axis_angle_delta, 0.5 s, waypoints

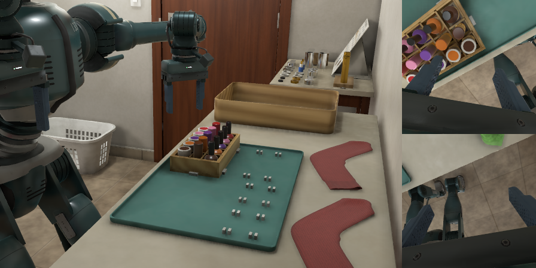R 310 -301 270, 0 0 -100, 0 -100 0, 110. L 316 238 180, 1 -1 -100, -58 -82 0, 75. Base. Camera 886 -786 520, -43 84 -33, 89 46 2

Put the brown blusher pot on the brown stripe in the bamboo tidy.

right position: 0.0 0.0 0.0; rotation: -0.60 -0.80 -0.02 0.1
left position: 0.0 0.0 0.7; rotation: 0.86 0.35 -0.36 0.9; gripper: 11.0
base: 0.0 0.0 0.0
